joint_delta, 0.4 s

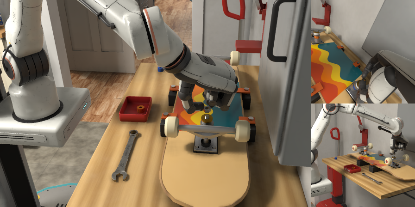R joints 34 22 89 27 73 -96, 641 -190 147, 0 21 -98, 91 41 9, 2, tips 24 49 155, 26 81 157, 9 64 89, -14 61 79, -32 59 72. Torso joints 492. Base. Camera 647 -903 573, -16 85 -50, 99 16 -4

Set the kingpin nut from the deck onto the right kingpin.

R505509493499504498498t501509496i501492496m500500500r500501500l501500500 B500500500
